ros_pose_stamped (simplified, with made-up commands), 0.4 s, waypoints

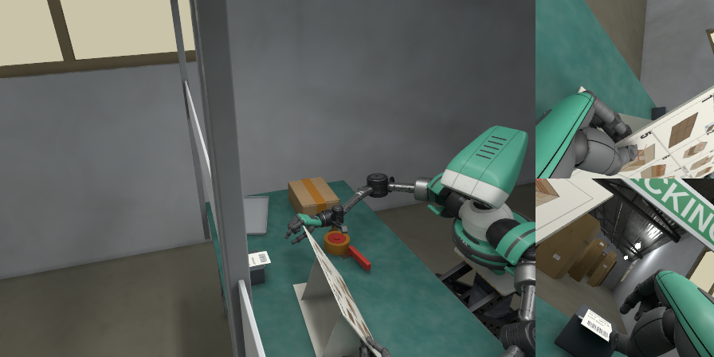R 786 -188 140, 78 14 -61, 60 10 79, 14, tips 15 26 124, 15 67 126, 7 43 74, -10 40 66, -22 39 60. L 719 326 130, 8 -99 9, -88 -3 47, 0, tips 15 -37 124, 20 -50 125, 4 -50 125, -12 -49 122, -28 -50 109. Base. Camera 1107 994 1021, -18 -88 -45, -97 22 -5
right_pose: {position: {x: 0.7858, y: -0.1878, z: 0.1404}, orientation: {x: 0.578, y: 0.687, z: 0.338, w: 0.282}}
right_gripper: {position: 0.0137}
right_thumb: {thumb_x: 0.0152, thumb_y: 0.0264, thumb_z: 0.1243}
right_index: {index_x: 0.0150, index_y: 0.0669, index_z: 0.1257}
right_middle: {middle_x: 0.0066, middle_y: 0.0433, middle_z: 0.0743}
right_ring: {ring_x: -0.0102, ring_y: 0.0402, ring_z: 0.0661}
right_little: {little_x: -0.0217, little_y: 0.0387, little_z: 0.0597}
left_pose: {position: {x: 0.7190, y: 0.3265, z: 0.1296}, orientation: {x: 0.590, y: -0.323, z: 0.406, w: 0.618}}
left_gripper: {position: 0.0000}
left_thumb: {thumb_x: 0.0151, thumb_y: -0.0367, thumb_z: 0.1245}
left_index: {index_x: 0.0203, index_y: -0.0502, index_z: 0.1251}
left_middle: {middle_x: 0.0043, middle_y: -0.0504, middle_z: 0.1246}
left_ring: {ring_x: -0.0124, ring_y: -0.0493, ring_z: 0.1215}
left_little: {little_x: -0.0282, little_y: -0.0495, little_z: 0.1092}
base: {forward: 0.0000, left: 0.0000, turn_left: 0.000}

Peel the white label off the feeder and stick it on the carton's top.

right_pose: {position: {x: 0.7997, y: -0.1971, z: 0.1174}, orientation: {x: 0.581, y: 0.683, z: 0.339, w: 0.286}}
right_gripper: {position: 0.0136}
right_thumb: {thumb_x: 0.0153, thumb_y: 0.0267, thumb_z: 0.1244}
right_index: {index_x: 0.0148, index_y: 0.0672, index_z: 0.1257}
right_middle: {middle_x: 0.0060, middle_y: 0.0433, middle_z: 0.0743}
right_ring: {ring_x: -0.0097, ring_y: 0.0402, ring_z: 0.0660}
right_little: {little_x: -0.0213, little_y: 0.0388, little_z: 0.0595}
left_pose: {position: {x: 0.7194, y: 0.3264, z: 0.1281}, orientation: {x: 0.591, y: -0.322, z: 0.405, w: 0.618}}
left_thumb: {thumb_x: 0.0144, thumb_y: -0.0518, thumb_z: 0.1189}
left_index: {index_x: 0.0203, index_y: -0.0430, index_z: 0.1217}
left_middle: {middle_x: 0.0044, middle_y: -0.0482, middle_z: 0.1230}
left_ring: {ring_x: -0.0119, ring_y: -0.0465, ring_z: 0.1203}
left_little: {little_x: -0.0272, little_y: -0.0485, little_z: 0.1092}
